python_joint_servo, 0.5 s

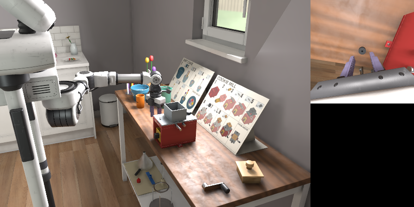R joints -74 92 92 90 88 88 -38, 729 271 71, 0 0 -100, 38 -92 0, 44. Torso joints 675. Base. Camera 221 -988 716, 34 86 -39, 93 -38 -1
arm.servo_j([-1.288, 1.599, 1.603, 1.565, 1.537, 1.540, -0.667])
arm.gripper.move(0.044)
torso.move(0.675)
base.move(0.000, 0.000, 0.000)

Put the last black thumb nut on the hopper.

arm.servo_j([-1.278, 1.534, 1.672, 1.547, 1.601, 1.471, -0.664])
